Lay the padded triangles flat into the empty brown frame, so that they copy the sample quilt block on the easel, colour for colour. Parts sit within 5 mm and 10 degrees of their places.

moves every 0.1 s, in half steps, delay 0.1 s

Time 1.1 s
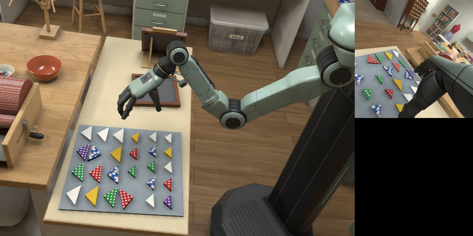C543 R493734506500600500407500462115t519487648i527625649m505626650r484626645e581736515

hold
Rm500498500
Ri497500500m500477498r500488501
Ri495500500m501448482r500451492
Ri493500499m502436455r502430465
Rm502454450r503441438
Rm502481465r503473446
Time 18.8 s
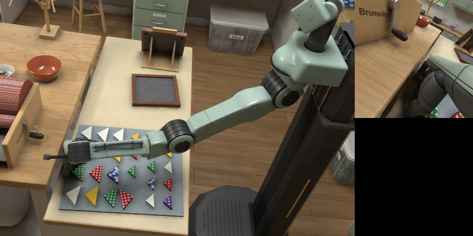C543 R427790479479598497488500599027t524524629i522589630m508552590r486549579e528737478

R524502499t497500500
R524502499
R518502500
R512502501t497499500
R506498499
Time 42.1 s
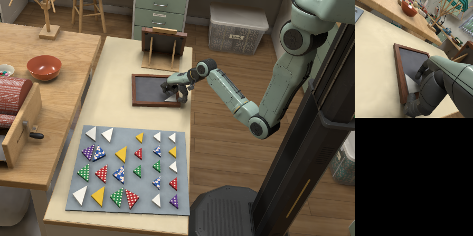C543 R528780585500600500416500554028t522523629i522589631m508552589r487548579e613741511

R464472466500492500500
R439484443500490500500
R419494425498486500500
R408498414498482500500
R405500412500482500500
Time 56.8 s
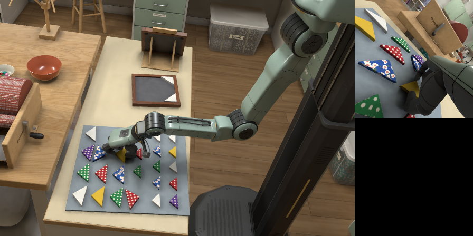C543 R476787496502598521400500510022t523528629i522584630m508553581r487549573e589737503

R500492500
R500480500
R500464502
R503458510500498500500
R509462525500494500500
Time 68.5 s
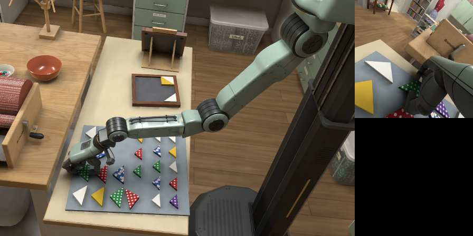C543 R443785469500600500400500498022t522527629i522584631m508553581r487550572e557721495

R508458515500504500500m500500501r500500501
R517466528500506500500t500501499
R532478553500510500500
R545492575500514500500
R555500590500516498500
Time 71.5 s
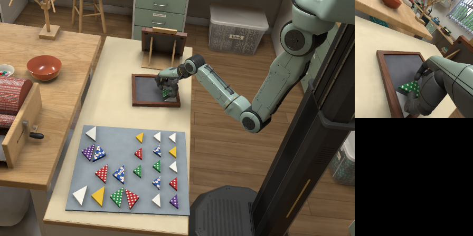C543 R518780593500600500429500571022t523527629i523584631m508553581r487550572e606740518

R500500500500502500500
hold
hold
R500504500500498500500
R500508500500496500500
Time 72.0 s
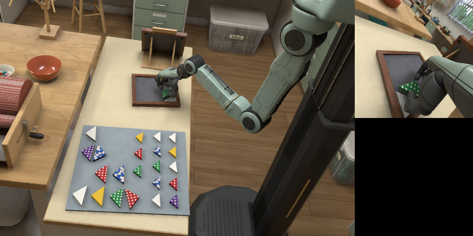C543 R518780593500600500430500571022t523527629i523584631m508553582r487550573e606740517

R502510500
R502510500
R500510500
R500510500
R502506500
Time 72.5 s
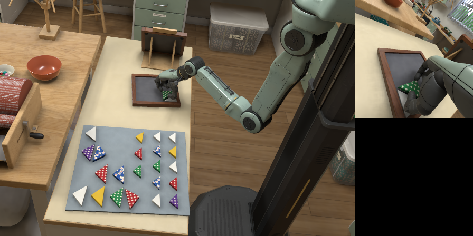C543 R519783593500600500429500570022t523527629i523584631m508553582r487550573e606740517

hold
R502500498
R502500498
hold
R500500500
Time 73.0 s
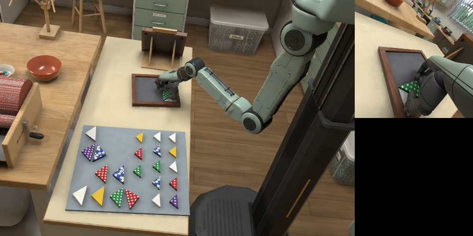C543 R519784592500600500429500570022t523527629i523584631m508553582r487550573e606740517

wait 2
Rt500501500i500498499
Rt500500499i500499500
Rt500499500i500501500
hold
Rt500498500i500502500
Rt499496500i499505500m500500504r500499503
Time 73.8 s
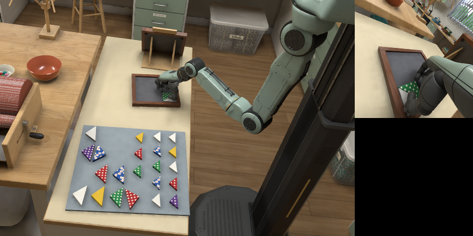C543 R519784592500600500429500570024t523526629i523585631m508553582r487550573e606740517

Rt499497500m500500506r500499505
Ri499502499m500500506r500499505
Ri500500499r500500504
Rm500500502
hold
hold
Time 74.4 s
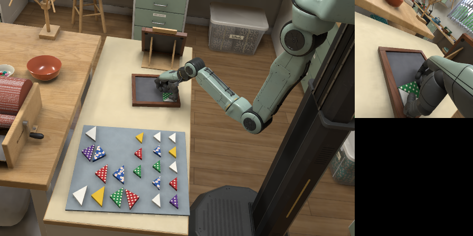C543 R519784592500600500429500570028t522523629i522589630m508553589r487549579e606740517

R500496500
R500490498
R498478486500496500500
R498470468500490500500t500501500i500498500
R495472438500482498500t501504500i501495500
R492476410500474498500t501505500
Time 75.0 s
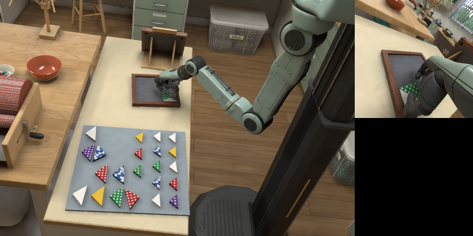C543 R519779587500600500425499566027t522524629i522588630m508553589r487549579e608740514

R490486392498470500500t500505500i500495500
R488496383498468500500
R488500381498466500500t500502500
R488500381498466500500t500500499i500498500m500500499r500500499
R488502381498466500500t500498500i500500501m500500501r500500501
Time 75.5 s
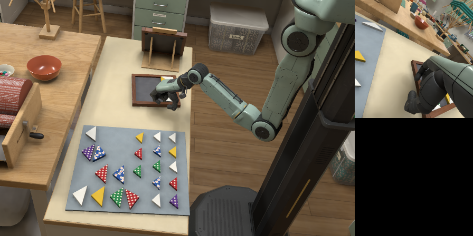C543 R516776557500600501409500542018t522530629i523582630m508553589r487549579e619741507

R488508383498466500500t500499500i500501500m500500501
R489514389496466500500t500502500i500501500r500500501
R489520401496470500500t500502500
R492524428496480500500
R497526456498488500500
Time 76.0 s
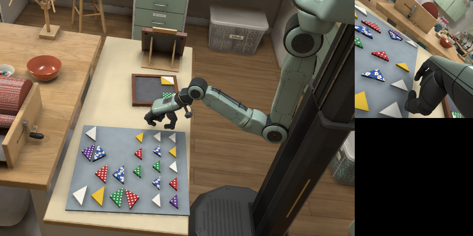C543 R513779527500600501401500513018t522530628i523582630m508553590r487549580e625740506

R500518480498494500500
R499508494
hold
hold
hold
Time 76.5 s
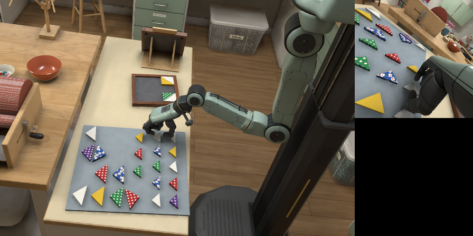C543 R513782523500600500400500510018t522530628i523582630m508553590r487549580e626740506

R492512503500498500500
R487522506
R490522503500498500500
R496516500
R500508500
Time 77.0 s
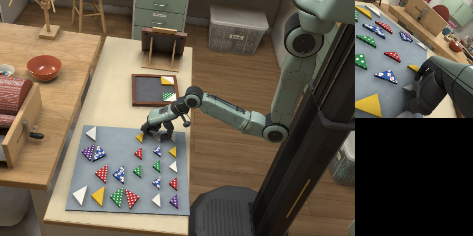C543 R511786524501600500400500508018t522530628i523582630m508553590r487549580e624740507

hold
hold
Rt500501500i500498500
Rt500504500i500495500
hold
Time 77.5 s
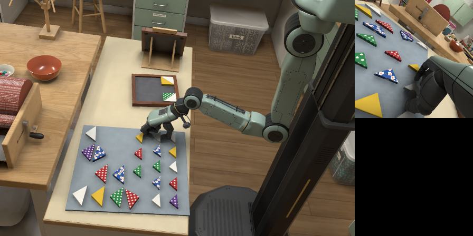C543 R511787524500600500400500508016t522532629i523580631m508553590r487549580e624740507

Rt500504500i501495500
Rt500498500i500499500
Rt500500499i500498499m500500498r500500498
Rt500501499i500497498m500499496r500500496
Rt500503499
Ri500497499m500500496r500500496
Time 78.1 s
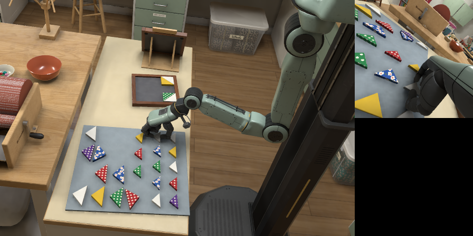C543 R511787524500600500400500508013t522533628i523577630m508552586r487549577e624740507

Rm500500496r500500497
Rt500501499i500497499r500501497
Rm500500498
R500496500
R500486500
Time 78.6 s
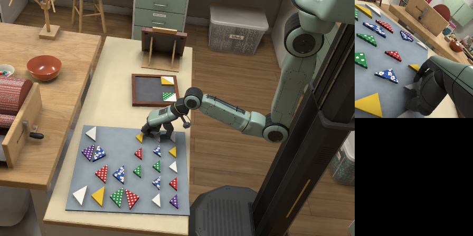C543 R511787524500600500400500508013t522533628i523578631m508552582r487550573e624740507

R500470500
R500460504
R504458516
R506464534
R509480563500498500500
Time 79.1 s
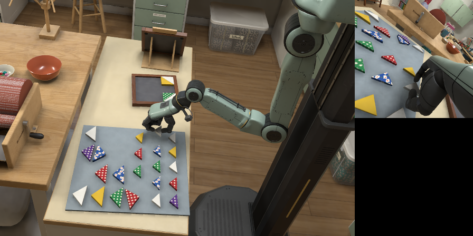C543 R512777528500600500400500508013t522533628i523578631m508552582r487550573e622740507

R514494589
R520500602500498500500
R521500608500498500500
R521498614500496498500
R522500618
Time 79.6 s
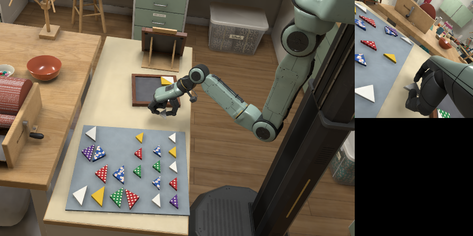C543 R517776556500600499400500505013t522533628i523578631m508552582r487550573e614741510

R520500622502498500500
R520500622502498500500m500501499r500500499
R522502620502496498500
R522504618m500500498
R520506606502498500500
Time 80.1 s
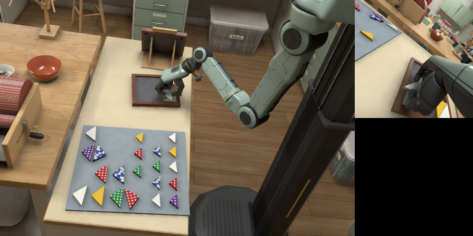C543 R523777590500600499400500502013t522533628i523578631m508553581r487550572e602738527

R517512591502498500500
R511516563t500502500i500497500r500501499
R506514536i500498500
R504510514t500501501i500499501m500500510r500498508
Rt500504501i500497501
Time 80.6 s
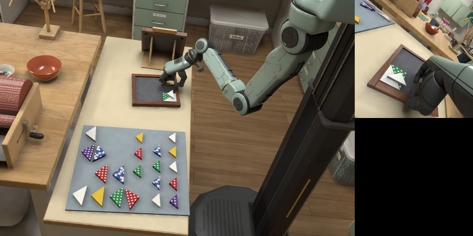C543 R525780605500600499400500501008t522536628i524573630m508552582r487550573e599735537

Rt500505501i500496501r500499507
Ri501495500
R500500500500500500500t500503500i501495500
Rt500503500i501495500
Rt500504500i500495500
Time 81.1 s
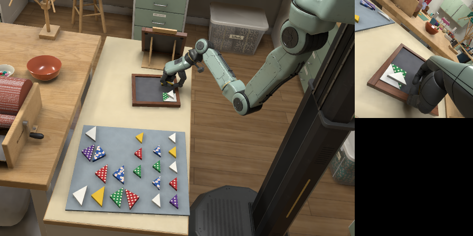C543 R525780605500600500400500501000t522541629i525567631m508553590r487549580e599735536

R500500496t500499500i499506500
R499498478t500495499i498510499
R499496456t500491500i498513500
R499492440t500490500i499511500
R499488438i499507500
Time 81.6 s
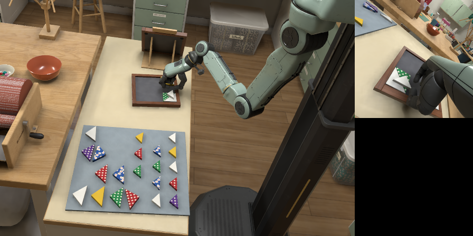C543 R525779596500600500400500501012t522534629i523578631m508553590r487549580e601737530

R500490462
R499496488
hold
hold
hold
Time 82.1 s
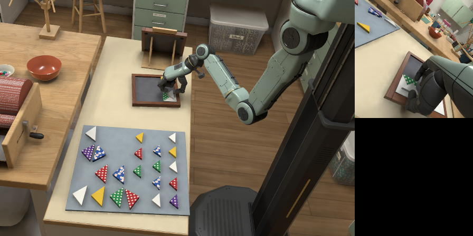C543 R525778592500600500400500501017t522531629i523582631m508553590r487549580e603738527

hold
R496510498
R492520501
R494520501
R498516500
